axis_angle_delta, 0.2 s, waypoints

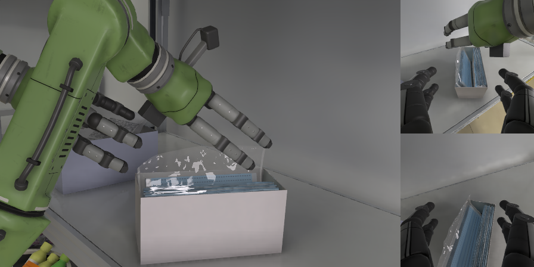R 520 -219 176, 81 -2 -58, -16 -97 -19, 122, tips 18 -69 147, 18 69 146, -18 69 146, -18 -69 146. L 395 -142 167, 77 -41 -49, -49 -87 -3, 116, tips 18 67 146, 18 -66 146, -18 -66 147, -18 66 146. Camera 79 -654 335, 65 72 -26, 75 -66 4

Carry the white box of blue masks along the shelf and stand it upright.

right position: 0.0 0.0 0.0; rotation: 0.78 0.62 -0.05 0.8; gripper: 12.1; thumb: 0.0 0.0 0.0; index: 0.0 0.0 0.0; middle: 0.0 0.0 0.0; ring: 0.0 0.0 0.0
left position: 0.0 0.1 0.0; rotation: 0.24 0.97 -0.04 0.8; thumb: 0.0 0.1 0.0; index: 0.0 0.0 0.0; middle: 0.0 0.0 0.0; ring: 0.0 0.0 0.0
